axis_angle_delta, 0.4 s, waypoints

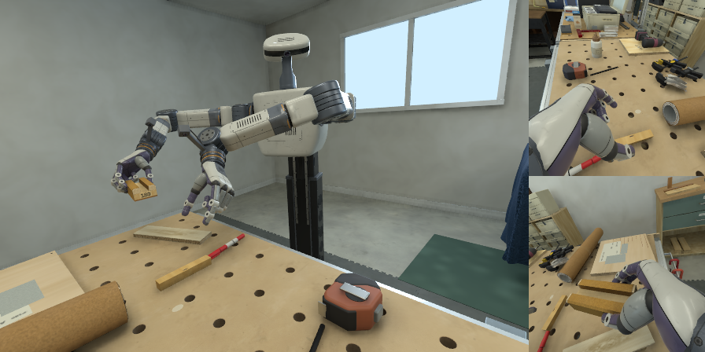R 647 -247 166, 34 70 -63, 90 -44 0, 50, tips 16 15 124, 24 80 125, 5 80 125, -10 43 56, -22 42 51. L 715 26 129, 62 -20 -76, -31 -95 0, 49, tips 15 -2 124, 16 -89 125, 6 -44 75, -10 -40 66, -21 -39 60. Base. Camera 1129 420 338, -86 -45 -23, -45 89 -8

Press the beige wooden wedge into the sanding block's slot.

right position: 0.0 0.0 0.0; rotation: 0.81 -0.53 0.25 0.1; gripper: 3.5; thumb: 0.4 4.3 -1.5; index: -0.2 -2.3 -0.5; middle: 0.0 -2.2 -0.7; ring: 0.0 0.0 0.0; little: 0.0 0.0 0.0
left position: 1.2 -0.4 -5.5; rotation: 0.02 -1.00 -0.05 0.2; gripper: 2.6; thumb: 0.0 -1.5 0.0; index: 0.0 1.3 0.0; middle: 0.0 0.0 0.0; little: 0.0 0.1 0.0
